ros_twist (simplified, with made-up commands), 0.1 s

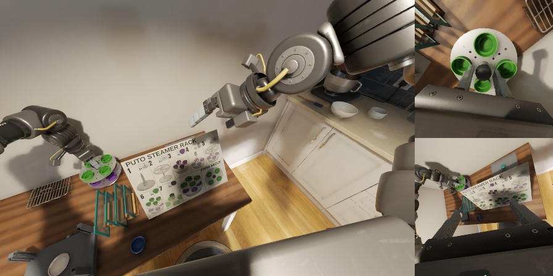R 394 -78 1302, 39 50 -77, 27 -87 -42, 110. L 591 465 956, 1 0 -100, 67 74 0, 42. Base. Camera 129 -14 1537, 67 -12 -73, -18 -98 0

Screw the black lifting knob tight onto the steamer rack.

right_twist: {linear: {x: 0.000, y: 0.000, z: 0.000}, angular: {x: 0.00, y: 0.00, z: 0.00}}
right_gripper: {position: 0.110}
left_twist: {linear: {x: -0.002, y: 0.010, z: -0.005}, angular: {x: -0.07, y: 0.09, z: 2.06}}
left_gripper: {position: 0.042}
cmd_vel: {linear: {x: 0.000, y: 0.000}, angular: {z: 0.00}}
